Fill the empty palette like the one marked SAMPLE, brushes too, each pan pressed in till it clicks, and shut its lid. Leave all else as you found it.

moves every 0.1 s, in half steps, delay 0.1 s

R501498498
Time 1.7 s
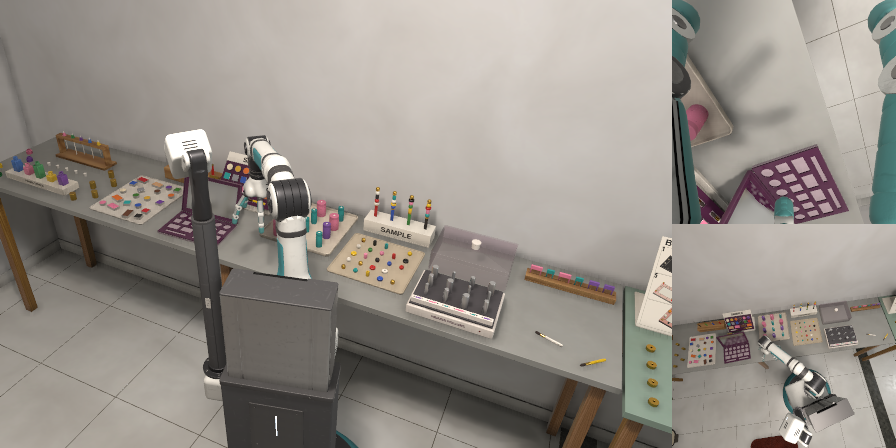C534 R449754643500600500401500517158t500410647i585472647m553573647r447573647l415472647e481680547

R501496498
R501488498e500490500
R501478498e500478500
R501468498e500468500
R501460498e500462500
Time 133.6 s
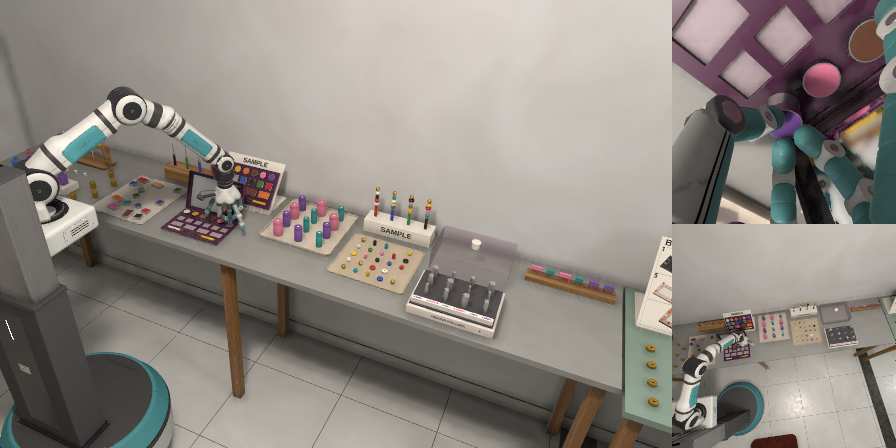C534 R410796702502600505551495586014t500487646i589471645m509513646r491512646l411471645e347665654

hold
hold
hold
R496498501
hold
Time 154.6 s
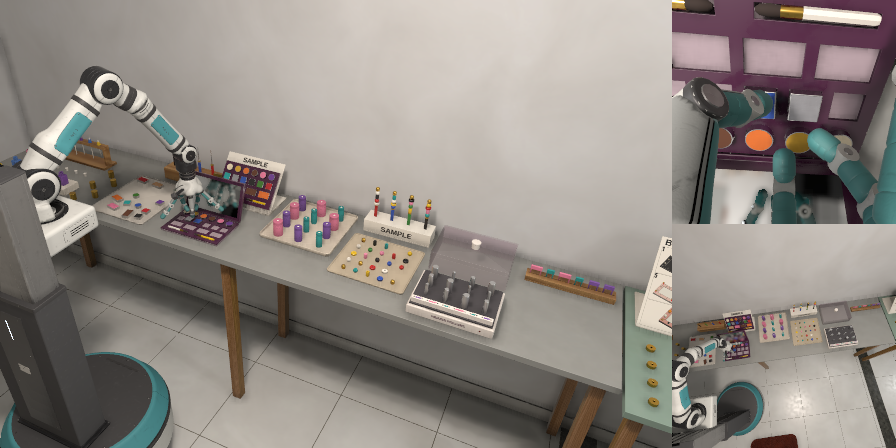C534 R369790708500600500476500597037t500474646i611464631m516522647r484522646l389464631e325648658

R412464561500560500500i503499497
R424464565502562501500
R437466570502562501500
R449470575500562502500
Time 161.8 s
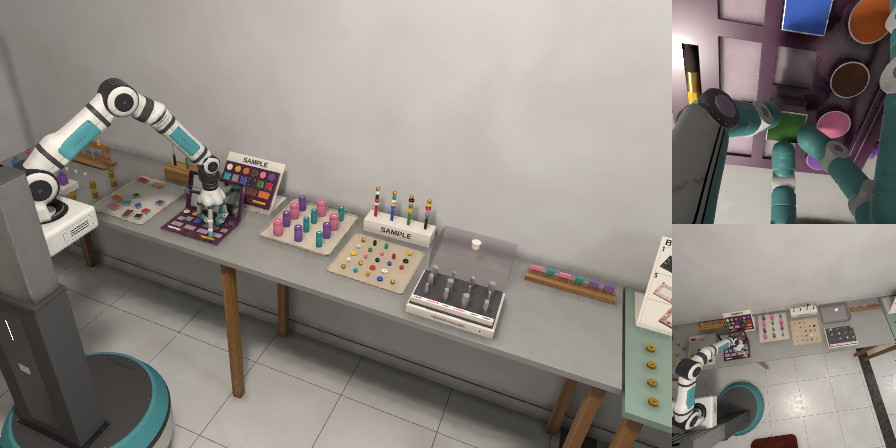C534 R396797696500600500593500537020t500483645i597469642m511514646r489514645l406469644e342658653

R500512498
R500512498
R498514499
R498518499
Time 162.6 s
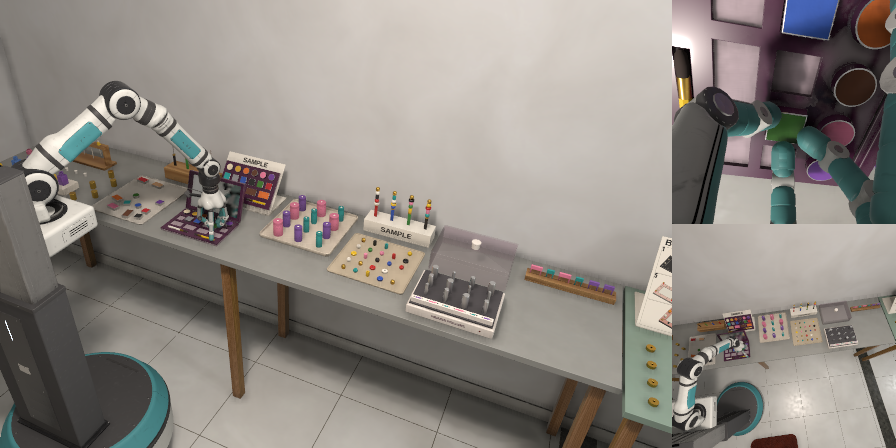C534 R396800696500600500592499538020t500483645i597469642m511515645r489514645l406469644e343661655

R498498499t500502499i503499498m498498499r502498499l489497493
R498490499t500496501i509497493m502503501r498503501l485495488
R498482499t500491501i512496491m504506501r496507501l489496492
R494472500t500491502i511497492m505507501r495507501
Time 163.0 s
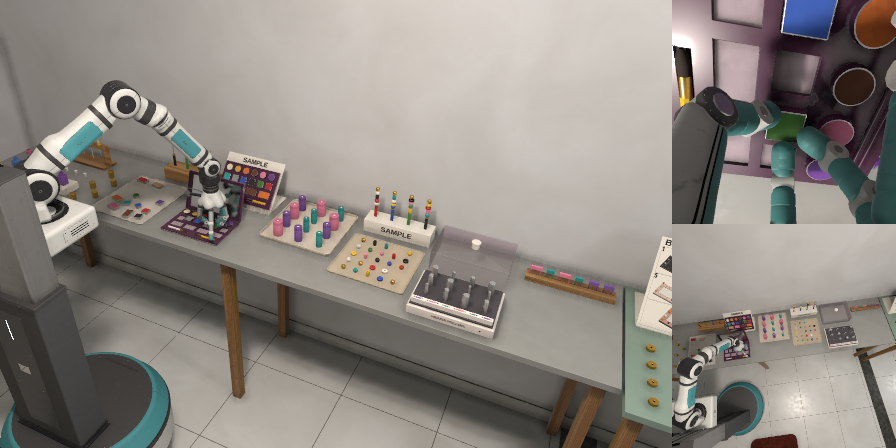C534 R396799697500600500592500538022t500481645i601467639m511515645r488515646l397467638e343660654

R484470502i510497492r497505501l495499496
R462474512l495499495
R437484520l495498495
R412490528
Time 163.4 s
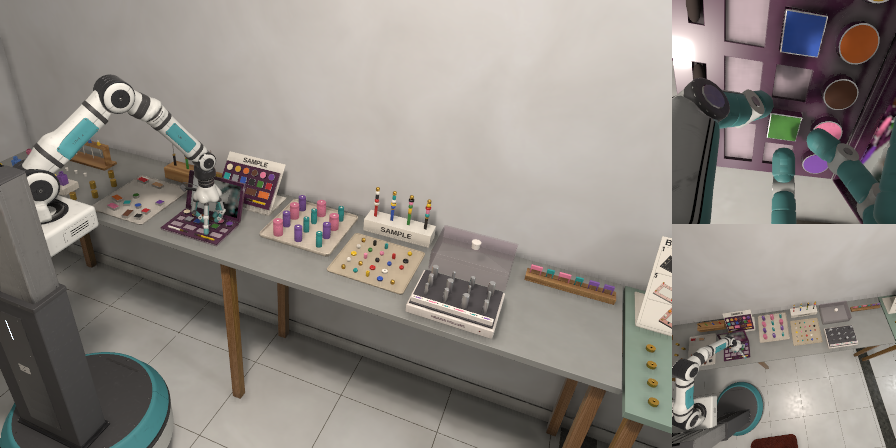C534 R390794698500600500592500538037t500474647i612464630m515521646r485521647l391465633e339656654

R395496535500498500500l497499497
R386498537
R386498537
R388498537500498502500
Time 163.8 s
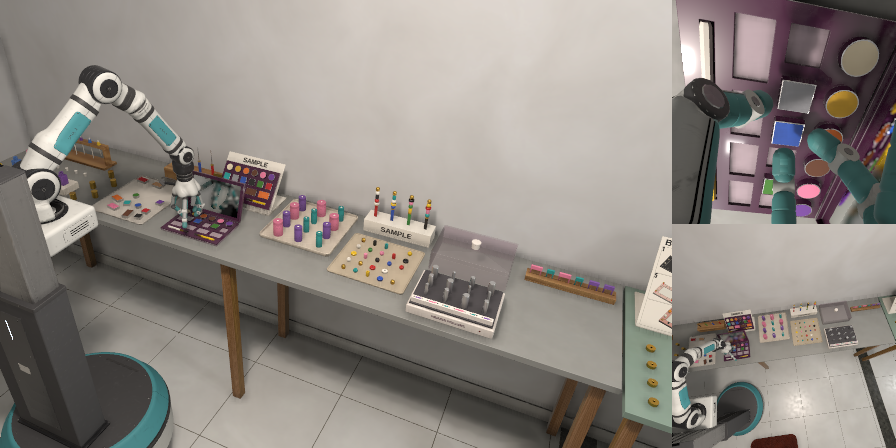C534 R368793706501600500592499539037t500473647i613464630m516521646r485521647l388463629e329650658

R388500537
R388498537500498502500
R387498535
R393498533500498502500
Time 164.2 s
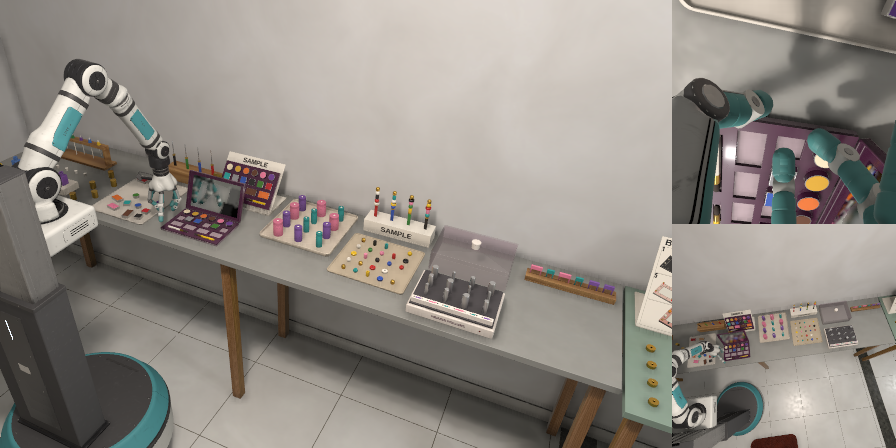C534 R343793715500600500592500540037t500473647i613464630m516521646r485521647l387463629e316647663

R403500531
R424508526
R444516516
R469518508
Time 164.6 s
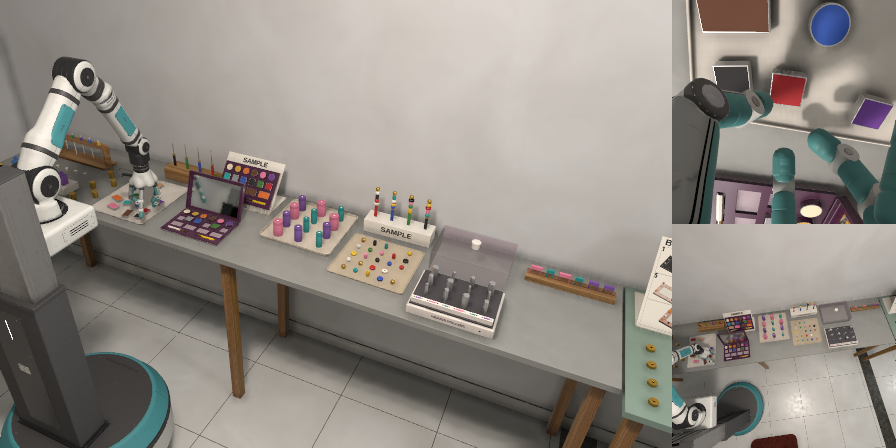C534 R324794721500600500591500540037t500473647i613464630m516521646r485521647l387463629e306647667

R488516503
R498508500
hold
R501498498
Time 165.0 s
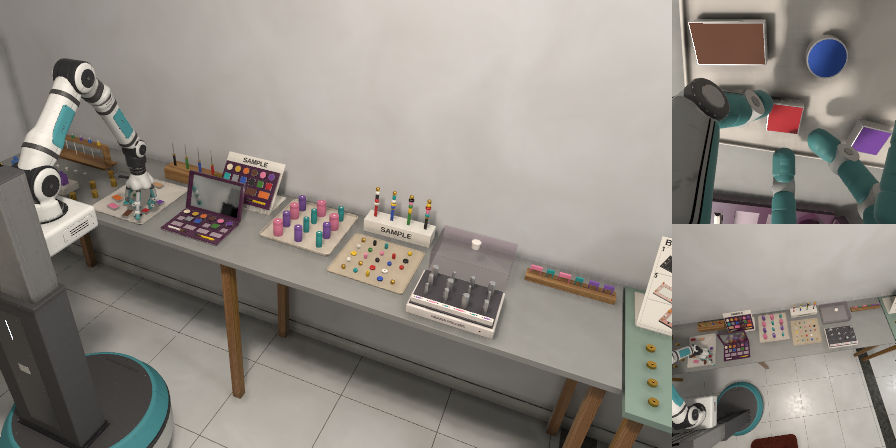C534 R321797723500600500591500541037t500473647i613464630m516521646r485521647l387463629e305649670

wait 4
R503500497
hold
hold
hold
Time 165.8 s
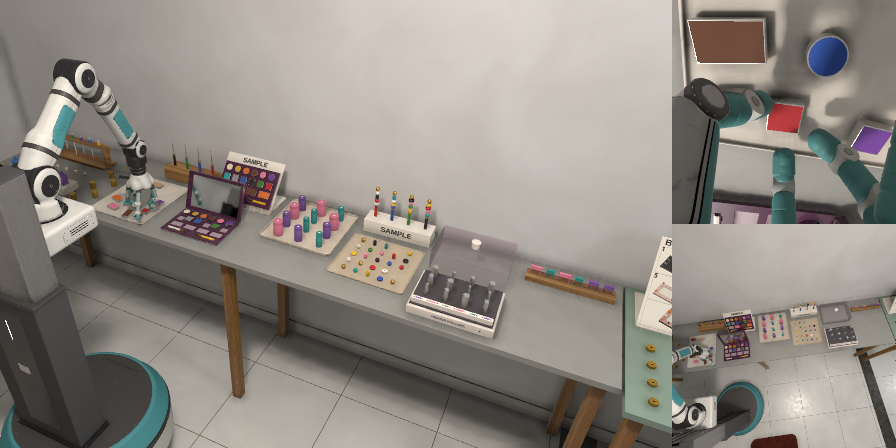C534 R321798722500600500591500541037t500473647i613464630m516521646r485521647l387463629e305649670

R501508498t500504500m498498500r502497500
R501516498t500508500m496495500r504494500
R501516498t500508500m494492500r505494500
R501508498m497496500
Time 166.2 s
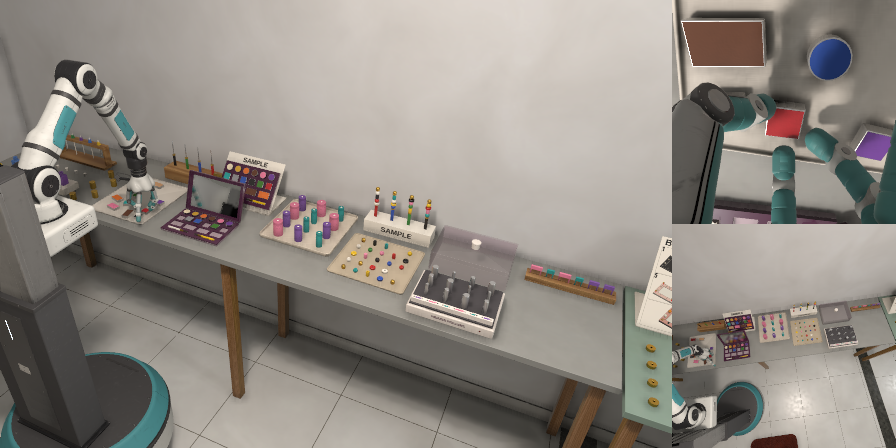C534 R321800722500600500591500541029t500478647i613464630m514519647r487518647l387463629e305650671

Rt500505500m497496500r503495500
R501502498t500502499m499499499r501498499
Rt500506497i499500501m497496498r503495497l502501502
Rt500509496i496501504m496494497r505493496l504501504
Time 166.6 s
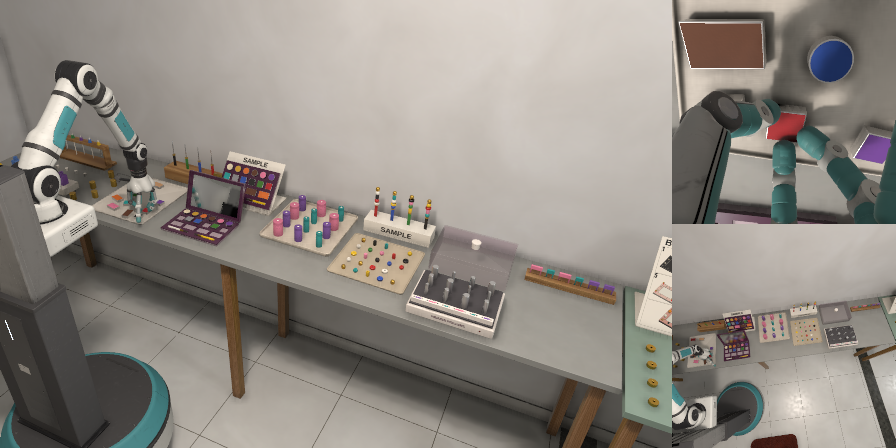C534 R321800722500600500591501540020t500483647i613464630m510515646r489515647l387463629e305651672

Rt500509496i493502506m495494497r505493496l506502505
R499500496i493502506m495493497l506502505
R501494496i494502505m495493496l506502505
R503484495i494502505l506502505
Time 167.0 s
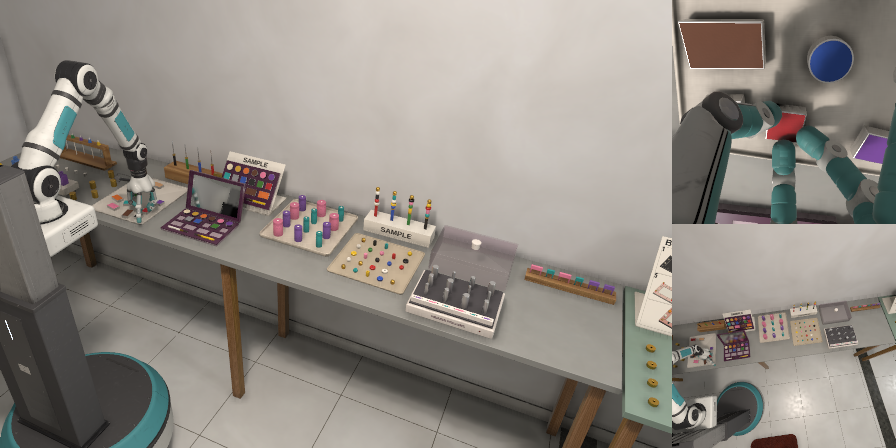C534 R321800722500600500591500541019t500483647i606465635m510514647r489514647l393465634e305651672

R513466493i494502505l506502504
R530456488t500509495l506502504
R562468476l506502504
R591486467l507502504
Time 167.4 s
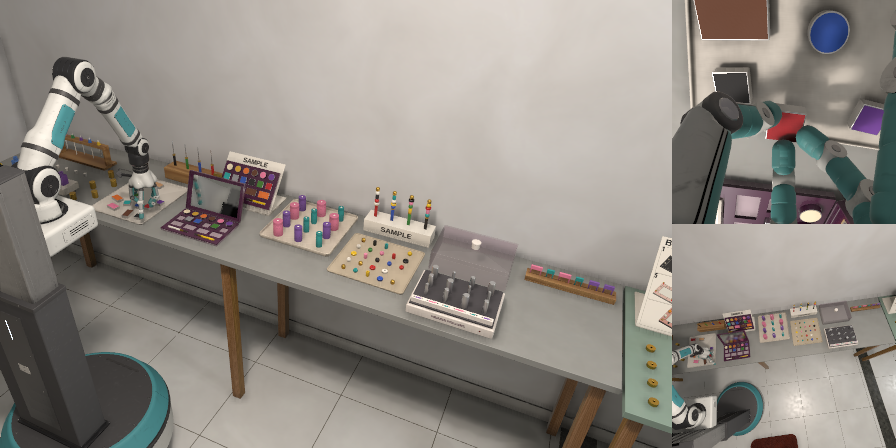C534 R326794721500600500591500541019t500483647i600467640m510514647r489514647l400468639e306647668

R609496460
R615500458500502498500l507502504
R617500458l506502503
R617498456500502498500
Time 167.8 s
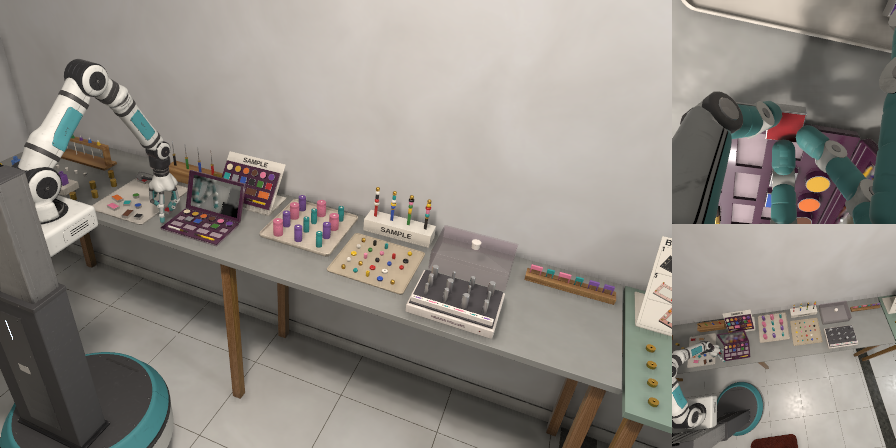C534 R349793712500600500592500540019t500483647i600468640m510514647r489514647l407470643e317647663

R617498456
R617498458500502500500
R617498458
R615498458500502498500
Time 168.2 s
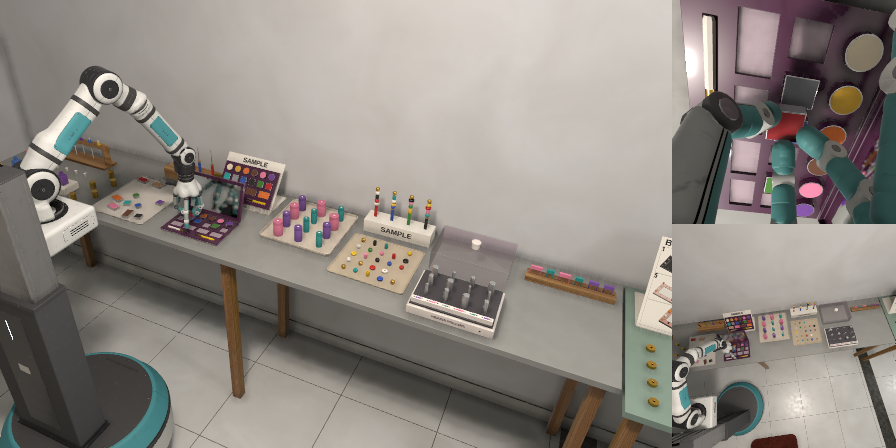C534 R375793703499600500592501539019t500483647i600468640m510514647r489514647l411471645e329650657

R609500460
R602500462
R583504469
R562508476
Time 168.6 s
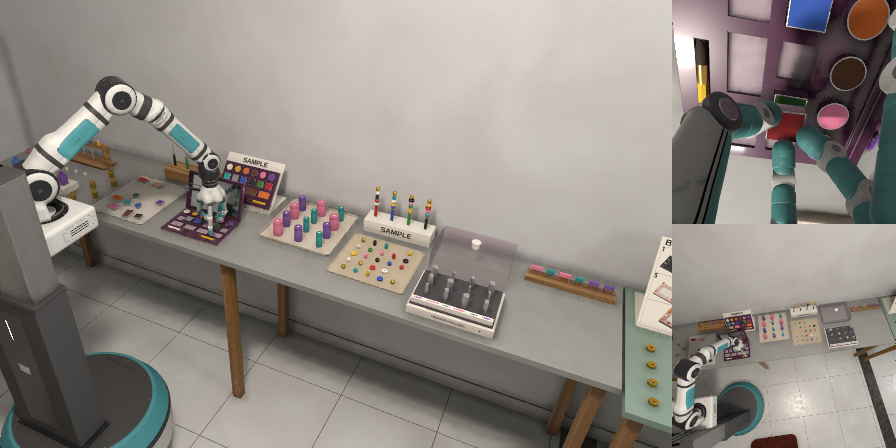C534 R398793695499600500592501538019t500483647i600468640m510514647r489514647l411471645e341656652

R538510486500502498500
R519510493
R505506497
hold
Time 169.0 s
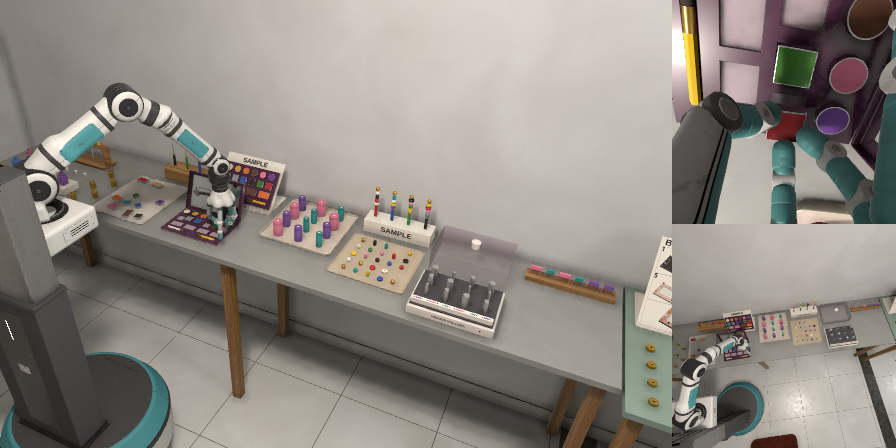C534 R406796692500600500593500537019t500483647i600468640m510514647r489514647l411471645e346661651

hold
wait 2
R496498499
hold
R496498501
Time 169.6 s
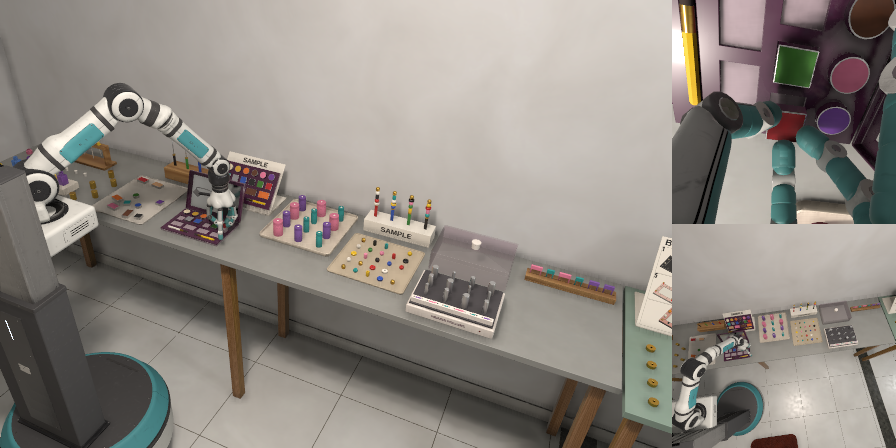C534 R405796692500600500593500537019t500483647i600468640m510514647r489514647l411471645e346661651

hold
hold
hold
R498504499
R498510499502502500500
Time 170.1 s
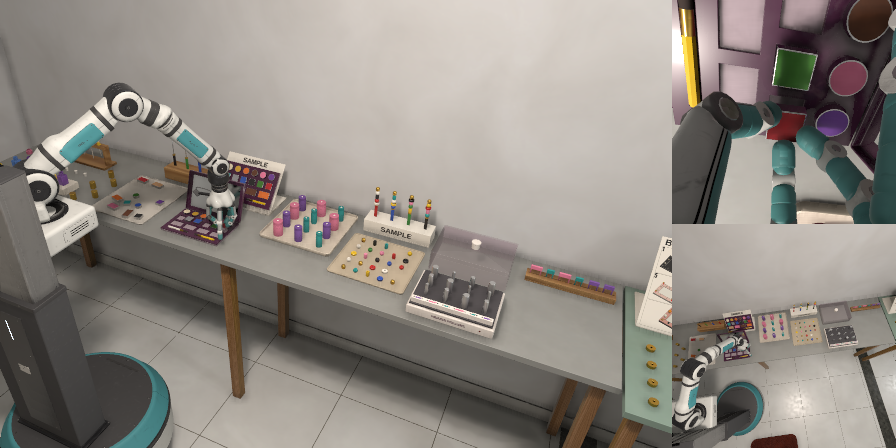C534 R405796693500600500593500537019t500483647i600468640m510514647r489514647l411471645e346661651

R498512499
R498510499
R498512499
R498514499
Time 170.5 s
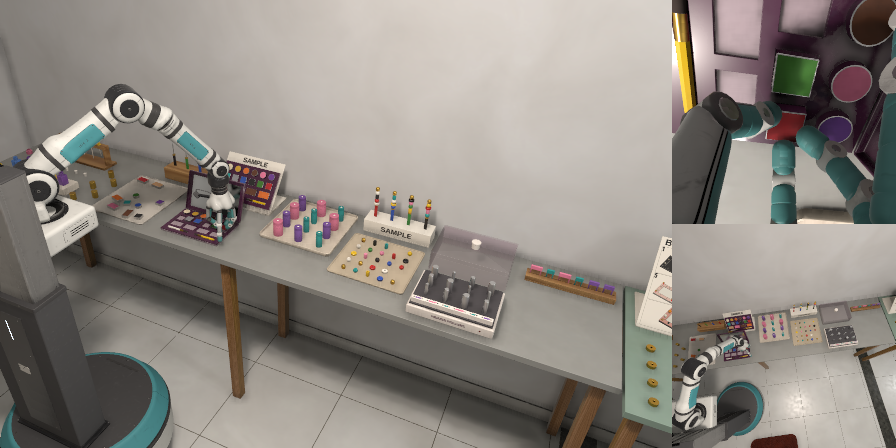C534 R405799693500600500593500536019t500483647i600468640m510514647r489514647l411471645e347662652

R498518499
R498524499
R498524499
hold
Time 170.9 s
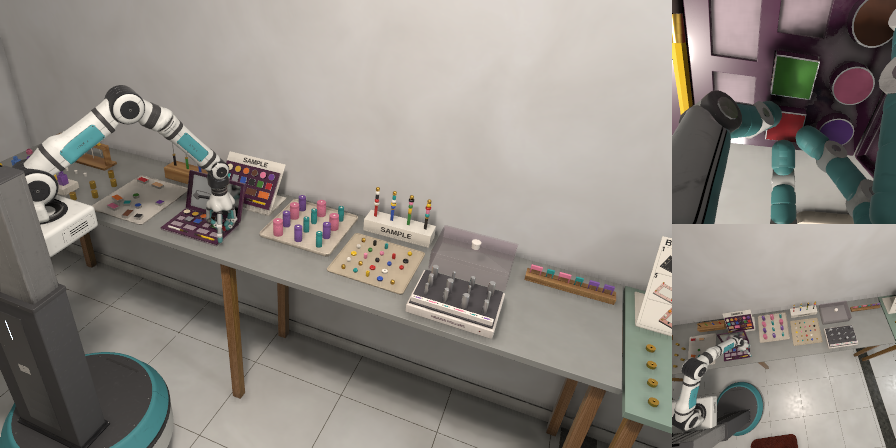C534 R405799693501600501593499536019t500483646i600468640m510514646r489514647l411471645e347663652

hold
R498510499t500508497i501500499m496495497r505494497l498499499
R498498499t500501498i506498495m500499498r501499498l489496494
R498488499t500493500i507498494m504505500r497505500l483494490
R498480499t500491500i509497493m505506500r496507500l484495490
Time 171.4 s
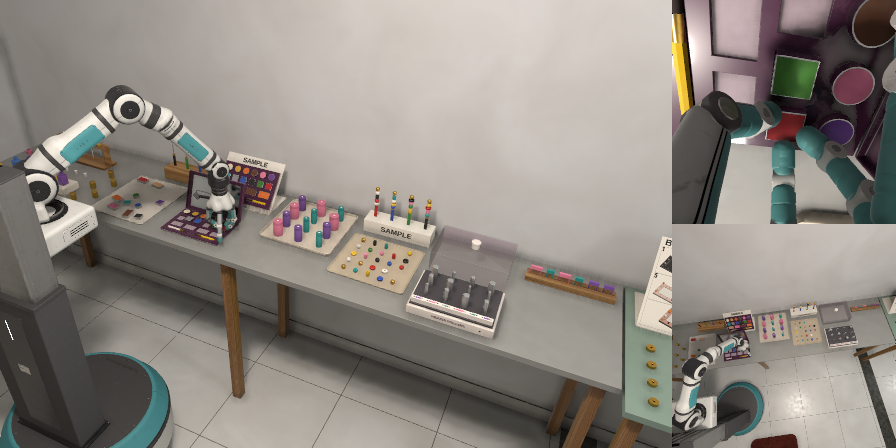C534 R405799693500600500593500537019t500483646i600467639m510515646r489515647l408470644e347663652

R490472501500500500500t500491501i510497492m505507501r495507500l488496491
R480470503m503504501r497504501l492498493
R460468514500496500500l494498494
R436470523500492500500
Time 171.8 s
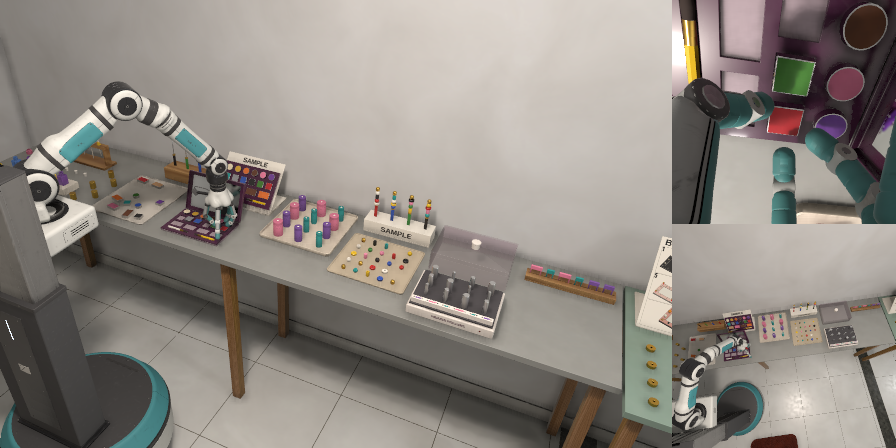C534 R403795693500600500593500536035t500474646i612464630m515521646r485521646l391464633e345659651

R410470535500488500500
R392472546500484500500
R386472556500482500500
R389472559500480502500
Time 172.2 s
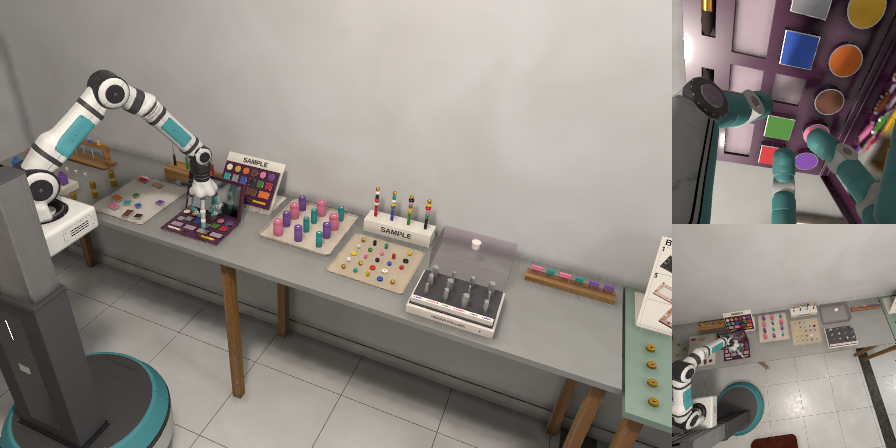C534 R385789701501600500590499544037t500474646i613464630m515521647r484521647l388463629e334651654

R395472564500478502500
R400474569500478502500
R402484577500476502500
R405494582500476502500
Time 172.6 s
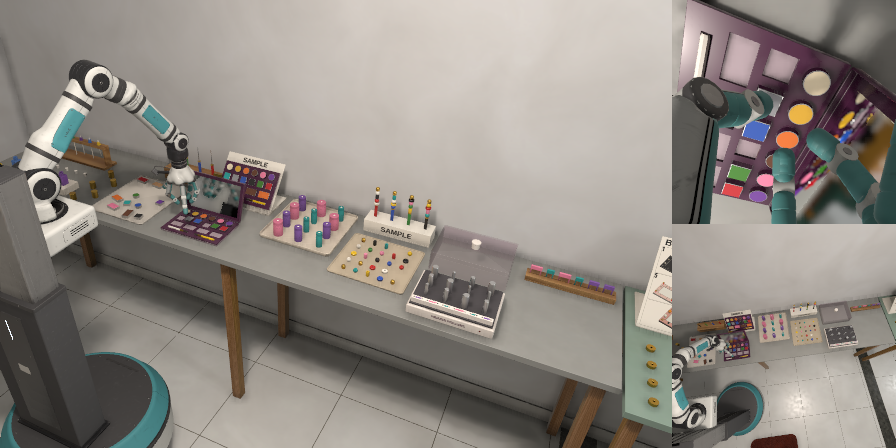C534 R362783715500600500581500558037t500474646i613464629m515521647r484521647l388463629e321646658

R411508587500476500500
R416516592500476500500
R423522596500476502500
R428522599502478501500
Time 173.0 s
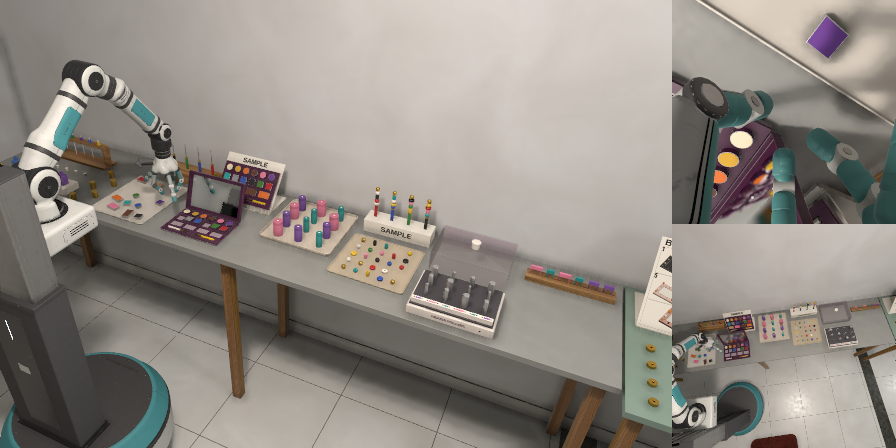C534 R342784734501600499570500572037t500474646i613464629m515521647r484521647l388463629e312650668

R433522602502480501500
R440520604502480501500
R448518604502482501500
R454518596502486500500
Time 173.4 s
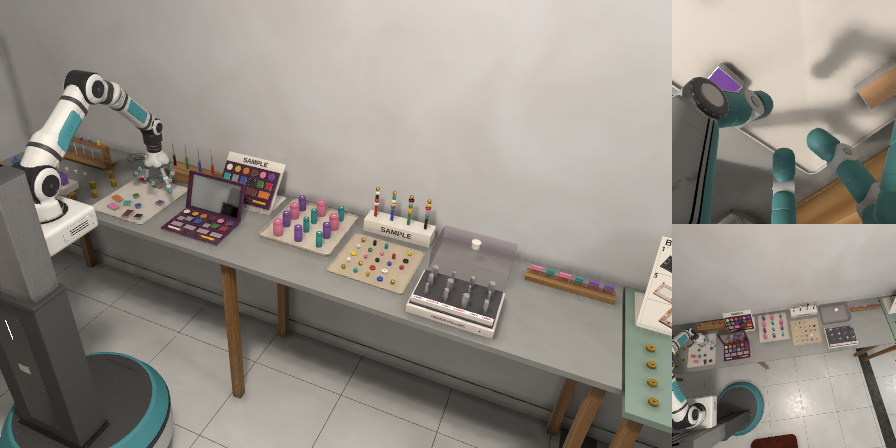C534 R328789757500600499557500582037t500474646i613464629m515521647r484521647l388463629e306663681

R466524577502490500500
R479528555502494501500
R489524532
R497516513502498500500
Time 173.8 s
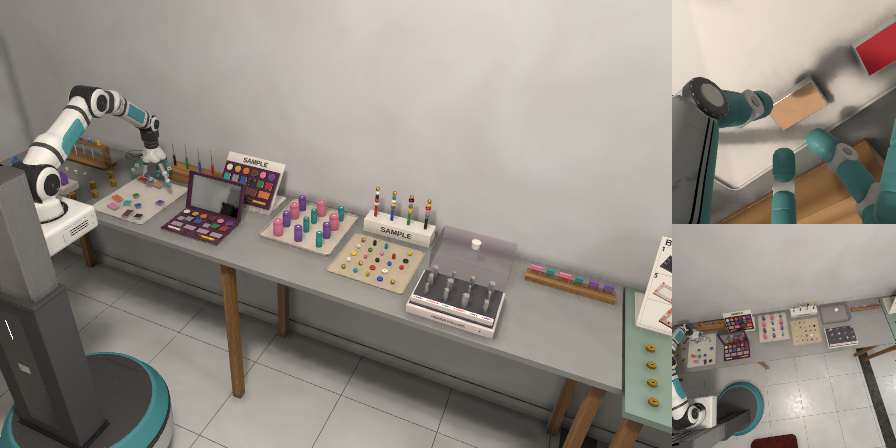C534 R319796776500600500550500587037t500474646i613464629m515521647r484521647l388463629e302680691

R499508502
R500500498
hold
hold
